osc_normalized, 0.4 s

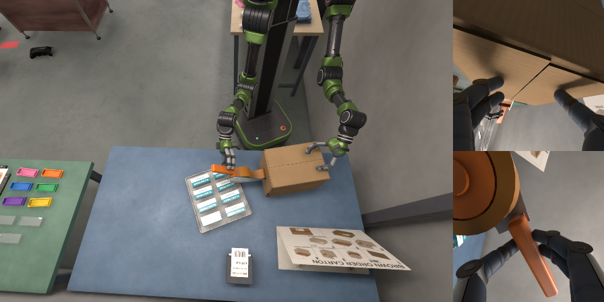R 579 -583 1019, 97 -26 0, 9 36 93, 18, tips 0 -19 145, 12 12 146, -12 19 147. L 690 -195 1008, -6 -72 -70, 100 1 -9, 67, tips 0 44 145, 12 -41 147, -12 -40 147. Base. Camera 882 -696 1910, -40 14 -91, 39 92 -3

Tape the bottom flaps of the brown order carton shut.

[0.009, -0.029, -0.068, 0.100, -0.038, -0.017, 0.96, 0.000, 0.000, 0.000, 0.000, 0.000, 0.000, 0.000, 0.000, 0.000, 0.000, 0.000, 0.000, 0.000, 0.000, 0.000, -0.20, 0.000, -0.012, 0.005, 0.000, 0.000, 0.000, 0.000, 0.000, 0.000, 0.000, 0.000, 0.000]
